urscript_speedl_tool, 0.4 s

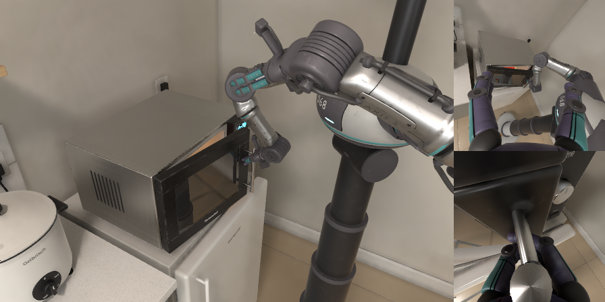R 72 641 951, -47 64 61, 79 0 61, 0, tips 0 18 78, 8 -17 84, -8 -17 84. L 56 178 521, -31 37 88, 79 -41 45, 83, tips 0 50 96, 8 -49 97, -8 -49 97. Camera 1671, 0 54 84, 100 -1 0

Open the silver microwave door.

speedl(in_tool([-0.093, 0.015, -0.111, -0.47, -0.02, 0.41]), a=5) # right
rq_move(255) # right
set_thumb([0.000, -0.059, 0.059]) # right
set_index([0.000, 0.055, 0.041]) # right
set_middle([0.000, 0.058, 0.045]) # right
speedl(in_tool([0.000, 0.000, 0.001, 0.00, 0.00, 0.00]), a=5) # left
rq_move(0) # left
set_thumb([0.000, 0.000, 0.000]) # left
set_index([0.000, 0.000, 0.000]) # left
set_middle([0.000, 0.000, 0.000]) # left
